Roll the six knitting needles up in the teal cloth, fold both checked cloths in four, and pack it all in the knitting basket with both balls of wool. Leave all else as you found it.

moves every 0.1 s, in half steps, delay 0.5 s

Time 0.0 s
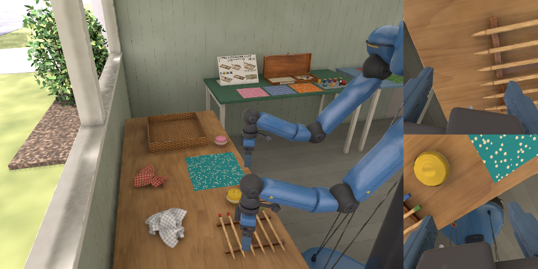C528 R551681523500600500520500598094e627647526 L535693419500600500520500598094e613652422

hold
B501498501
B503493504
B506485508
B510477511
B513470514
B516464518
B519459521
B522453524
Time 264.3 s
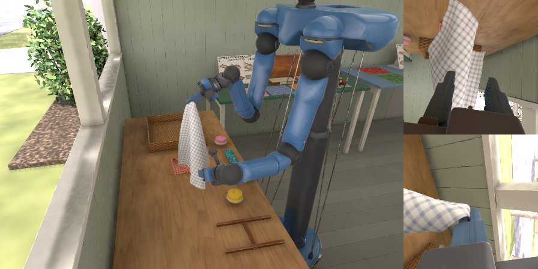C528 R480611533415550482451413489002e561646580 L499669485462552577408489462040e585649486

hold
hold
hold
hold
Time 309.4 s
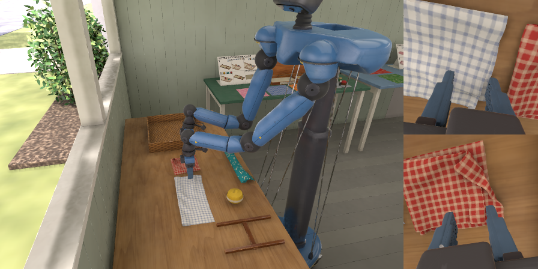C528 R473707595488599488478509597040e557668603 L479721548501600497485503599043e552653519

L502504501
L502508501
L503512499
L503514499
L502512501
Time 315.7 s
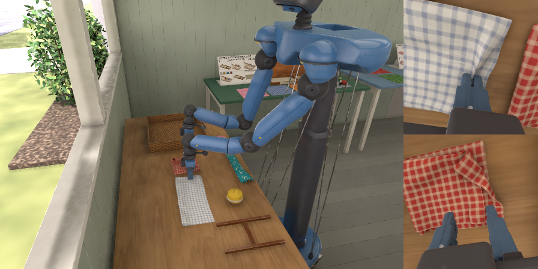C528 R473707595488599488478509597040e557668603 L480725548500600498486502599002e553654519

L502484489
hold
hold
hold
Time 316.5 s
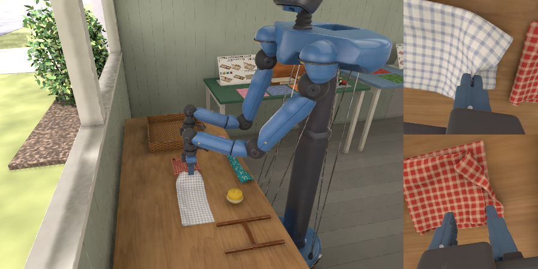C528 R473707595488599488478509597040e557668603 L481713542499600505486494599002e557658513

L499536502496500500500
L499540502496500500500
L501536503496500500500
L501528503
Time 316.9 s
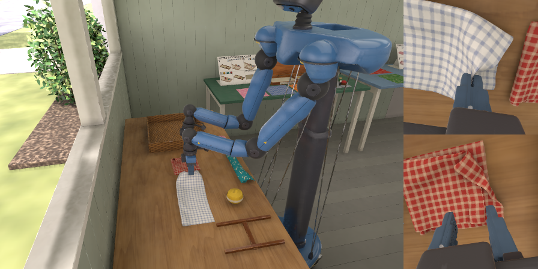C528 R473707595488599488478509597040e557668603 L481713542499600505486495599002e557658513

L502516501
hold
hold
L500498500498500499500
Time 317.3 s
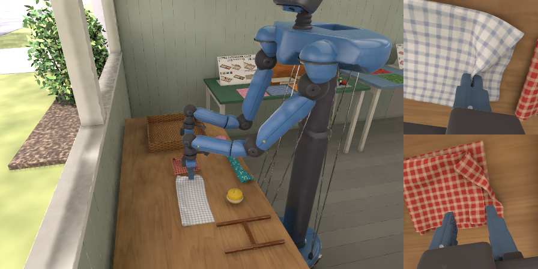C528 R473707595488599488478509597040e557668603 L481722542500600501486499599002e556657515

hold
hold
L500500500500500500528
hold
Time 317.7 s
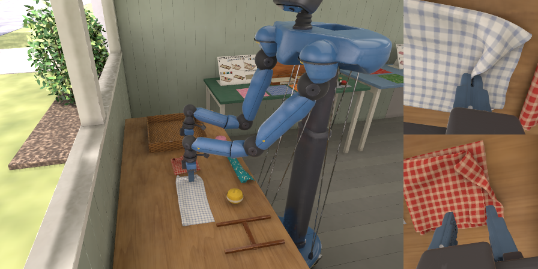C528 R473707595488599488478509597040e557668603 L481725542500600501486499599002e556656515

hold
hold
hold
hold
hold
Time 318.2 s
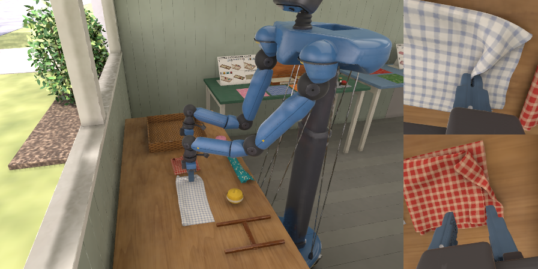C528 R473707595488599488478509597040e557668603 L481725542501600500486500599002e555656516

hold
L499484502500502500505
L498470503500506500510
L500468504500510500500
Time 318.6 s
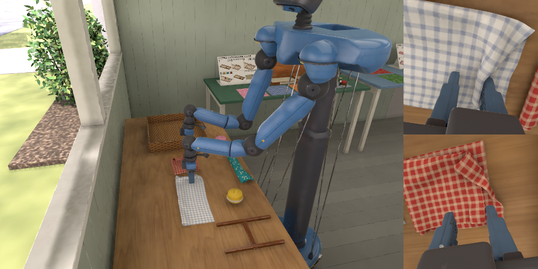C528 R473707595488599488478509597040e557668603 L481725542501600500486500599030e555656515

L500470504500512500511
L497480505500514500500
L497490505500516500500
L498494506498522499500
L498494506498528499500
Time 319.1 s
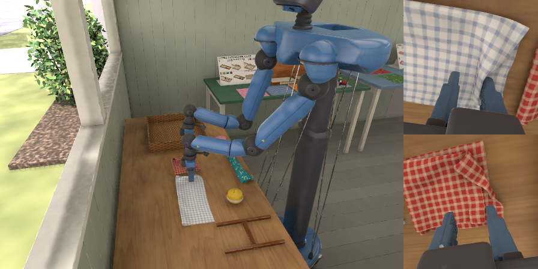C528 R473707595488599488478509597040e557668603 L481721543501600500488500599030e555656516

L497496505498530499500
L498496503498532499503
L498496503498536499500
L497498505497536498504
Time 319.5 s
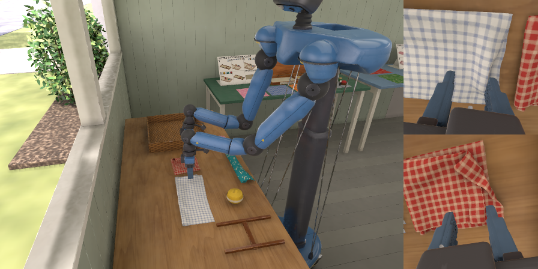C528 R473707595488599488478509597040e557668603 L480717544500600500499500600041e555656516

L498498506497536498500
L498498506498536499500
L498498506498536499500
L497498505498534499500
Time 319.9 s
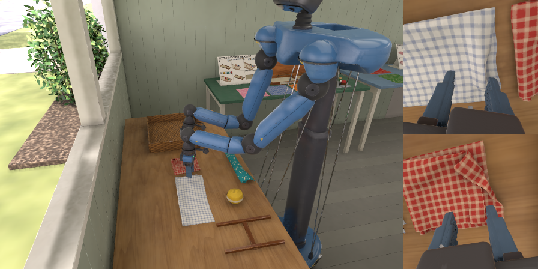C528 R473707595488599488478509597040e557668603 L480716545501600498522501598041e553654517

L498500503498534499500
L498502503498534499503
L497502505498534496500
L497504505498536496500
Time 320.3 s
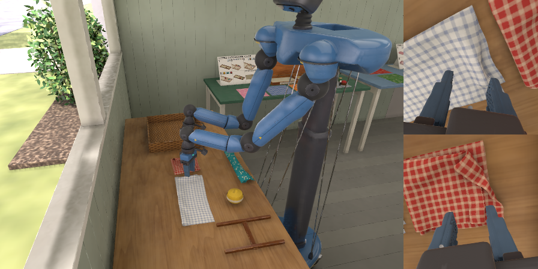C528 R473707595488599488478509597040e557668603 L479716546502600496548503587045e552653519

L498506503498536496500
L500506504498536496500
L497504505499534497500
L498506503499532497500
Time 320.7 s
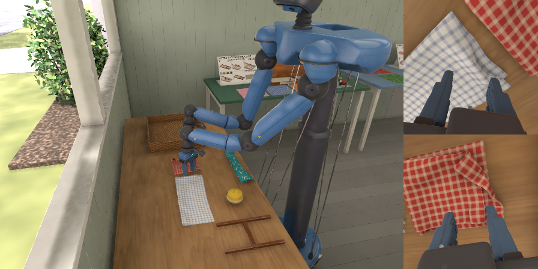C528 R473707595488599488478509597040e557668603 L478716547502600494570503571045e551652520

L498506503498530499500
L500506504498526499500
L499504502498520499503
L499502502498514499500
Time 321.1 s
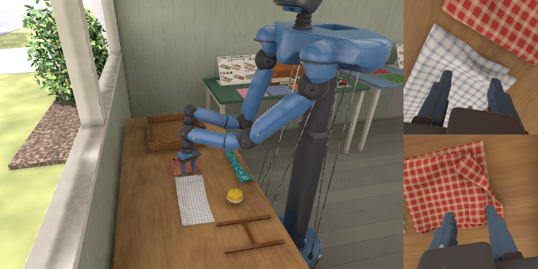C528 R473707595488599488478509597040e557668603 L478717548503600492587501549048e549650522

hold
L500500500500502500500
L500500500500500500503
hold
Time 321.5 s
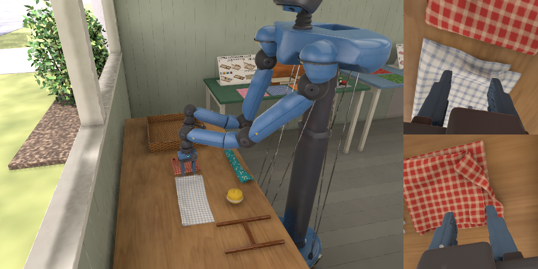C528 R473707595488599488478509597040e557668603 L477718549503599490596500527048e548649523

hold
hold
hold
hold
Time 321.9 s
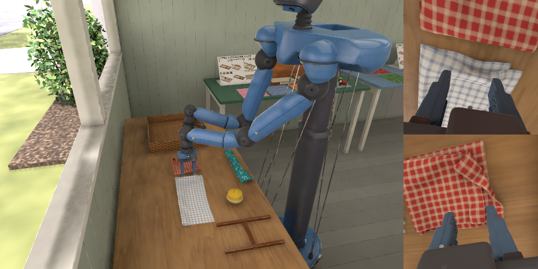C528 R473707595488599488478509597040e557668603 L477719549502599489598500521051e548649523

L503504502500502500497
L505510503498504499496
L506514506497506498500
L507514507497506498500
L507516507498504499500
L504516505497504501500
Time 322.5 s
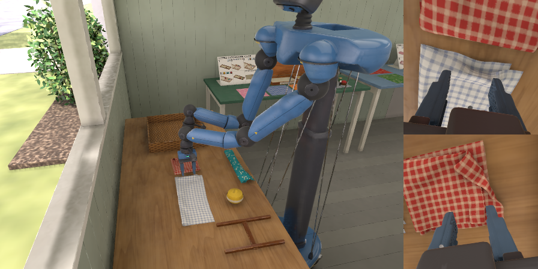C528 R473707595488599488478509597040e557668603 L477719550502599489598500521048e548648523

L503514502
L502514501500500500497
L500512500500500500496
L498508499500500500509
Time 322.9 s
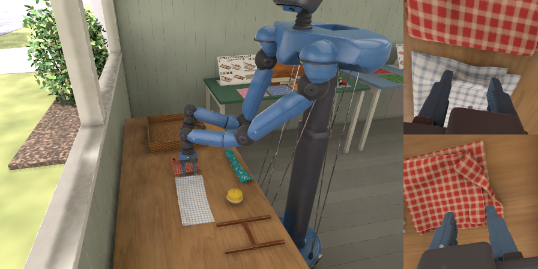C528 R473707595488599488478509597040e557668603 L478722551503599487599499517047e547648525

L500506500
L503506499
hold
hold
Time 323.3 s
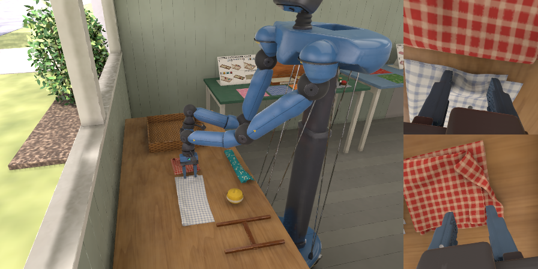C528 R473707595488599488478509597040e557668603 L479726551503599486599499516047e547647526

hold
hold
L503506499501500498497
hold
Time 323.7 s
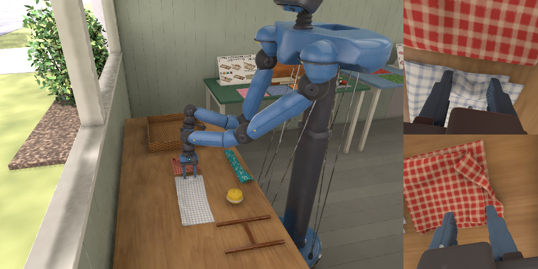C528 R473707595488599488478509597040e557668603 L479726552502599486599500516046e546646526

hold
L504506498499500497497
hold
L504506498499500497497
hold
L504506498499500497497
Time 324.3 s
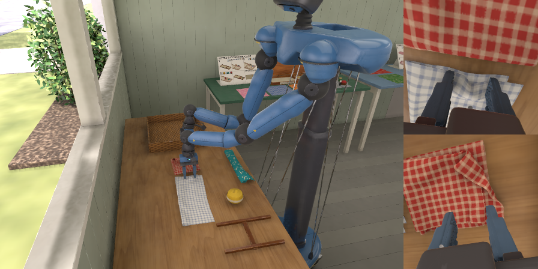C528 R473707595488599488478509597040e557668603 L478726552502599487599500516043e546646526

hold
L506506499498500499497
hold
L506506499501500498497
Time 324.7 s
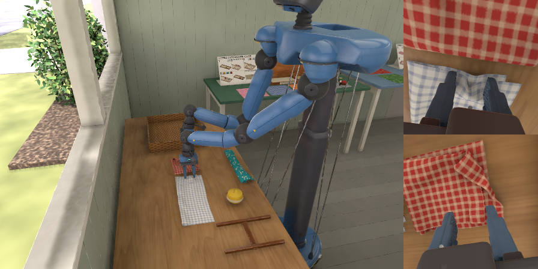C528 R473707595488599488478509597040e557668603 L478726552502599487599500516038e546646526

hold
L504506498499500497497
hold
L504506498499500497497
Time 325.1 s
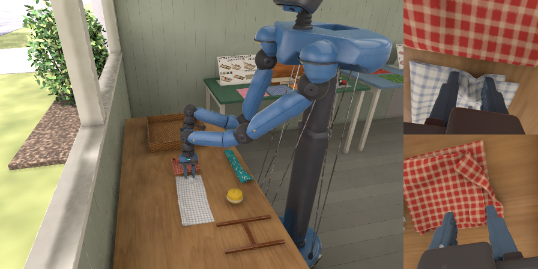C528 R473707595488599488478509597040e557668603 L478726552502599486599500516032e546646526

hold
L504506498499500497497
hold
L506506499500500500497
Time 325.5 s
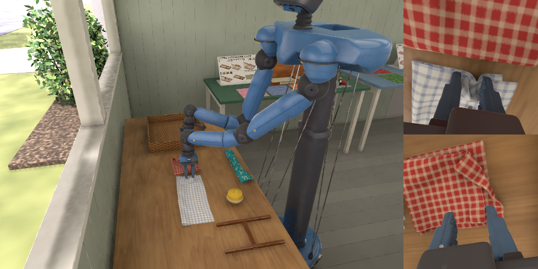C528 R473707595488599488478509597040e557668603 L478726552502599487599500516026e546646526

hold
L504506498499500497497
L504506498
L504506498499500497497
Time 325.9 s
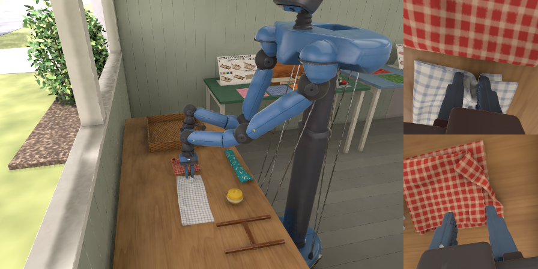C528 R473707595488599488478509597040e557668603 L478726552503599487599499516021e546646526

hold
L504506498498500499497
hold
L504506498501500498497
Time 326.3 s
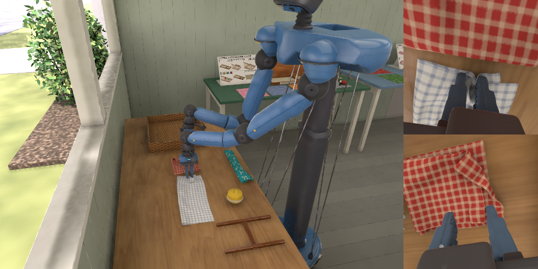C528 R473707595488599488478509597040e557668603 L478726552503599487599500516015e546646526

hold
L504506498498500499497
hold
hold
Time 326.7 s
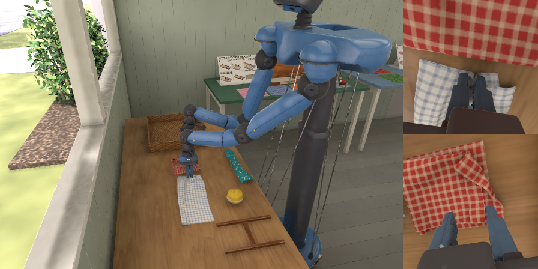C528 R473707595488599488478509597040e557668603 L478726552503599486599500516010e546646526

hold
hold
L504506498501500498508
hold
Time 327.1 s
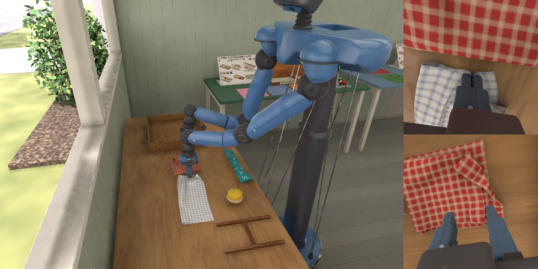C528 R473707595488599488478509597040e557668603 L478726552503599486599500516002e546646526

hold
L502498497500500500505
L503490495504500500500
L503480492509500501500
L504474491511500502500
L503468485515498503500
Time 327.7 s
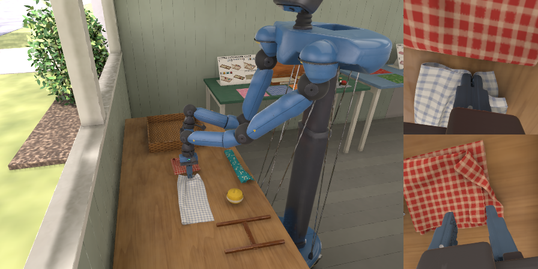C528 R473707595488599488478509597040e557668603 L478726552503599487599499516002e546646526

L503464481519498503500
L504464479517498504500
L506470480515498503500
L503482488
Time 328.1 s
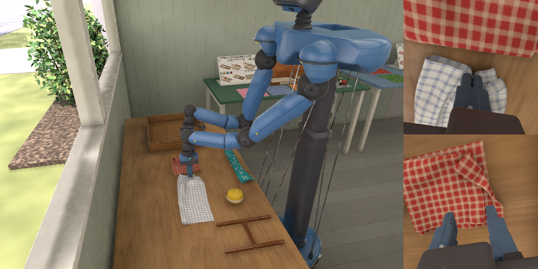C528 R473707595488599488478509597040e557668603 L479723551502600492599499516002e549649523

hold
hold
hold
hold
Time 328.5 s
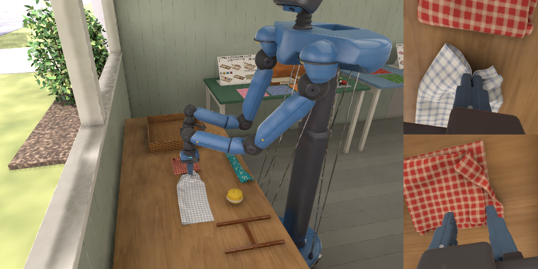C528 R473707595488599488478509597040e557668603 L480715546499600504599500517002e555655517

L502492494504500500500
L503482488508498503500
L505476482512498503500
L504470476515500503500
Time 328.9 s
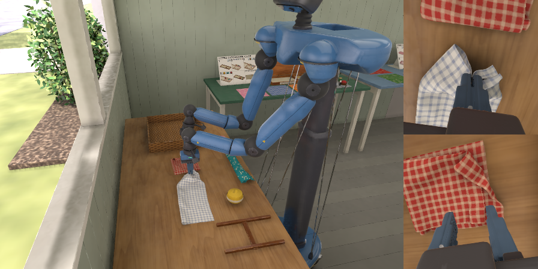C528 R473707595488599488478509597040e557668603 L480714545499600507598500517002e556657515

L504466472518500502500
L504466472518498502500
L505470470518498502500
L506472468518498505500
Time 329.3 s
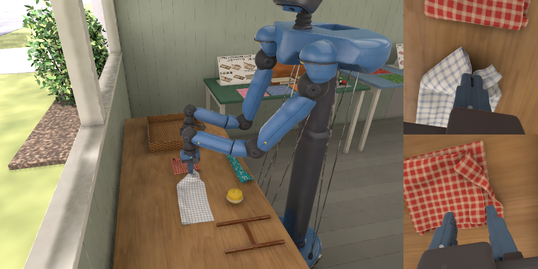C528 R473707595488599488478509597040e557668603 L480711544498599511598500518002e557658513

L506476468518498505500
L506478468518500502500
L507482464518500502500
L506482461519498503500
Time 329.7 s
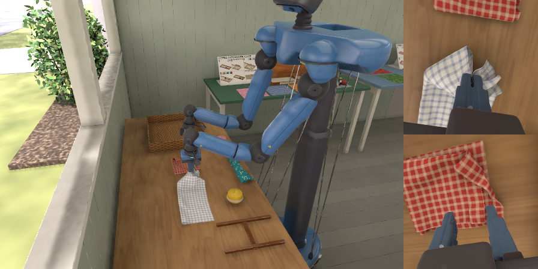C528 R473707595488599488478509597040e557668603 L481704537495597524598500519002e561660508

L506484461519498503500
L507484459519500503500
L507488459518500505500
L507492459518498505500
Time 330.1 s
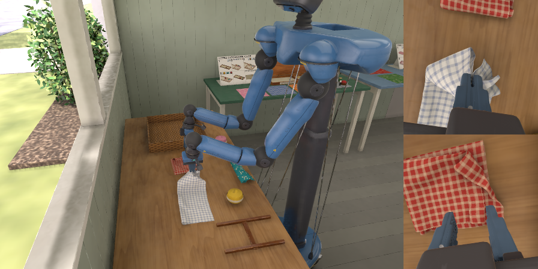C528 R473707595488599488478509597040e557668603 L483699530492592537598500520002e564663502

L506496461519498503500
L506498461519500503500
L506502461517500504500
L507504459517500504500
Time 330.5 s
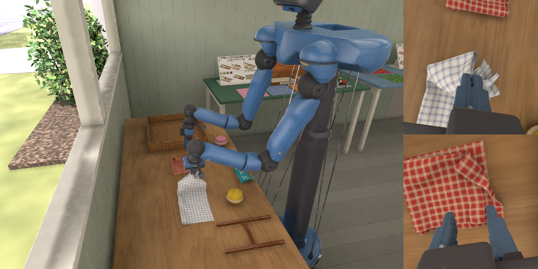C528 R473707595488599488478509597040e557668603 L484695521489585551598500520002e567664497

L506506461519500503500
L508508462519500503500
L508508462518500505500
L507510464518500505500
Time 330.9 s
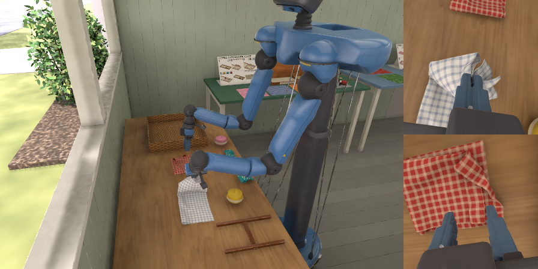C528 R473707595488599488478509597040e557668603 L486694512486577563598500521002e570665492

L505514463518500505500
L506518461519500503500
L506524461519500503500
L505526463518500505500
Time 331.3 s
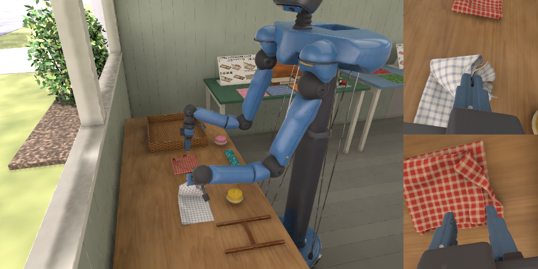C528 R473707595488599488478509597040e557668603 L487696503484566573598500521002e571665488

L505522470517500504500
L505518477511500502500
L503510488504498500500
hold
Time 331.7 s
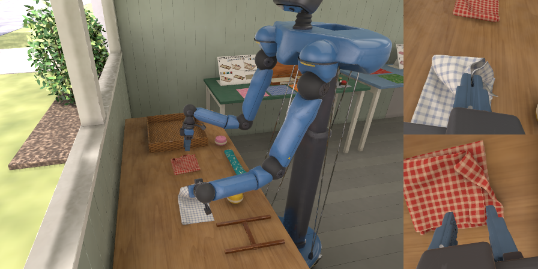C528 R473707595488599488478509597040e557668603 L489700495483554582598499521002e571664483

L502500501500500500500
hold
hold
hold
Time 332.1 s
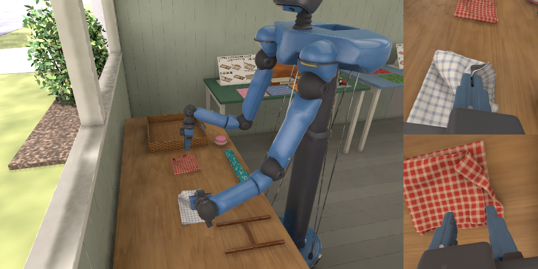C528 R473707595488599488478509597040e557668603 L490704489481544588598500521002e568662478

hold
L500498500
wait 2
L498500499501496498500
L498502496502490497500
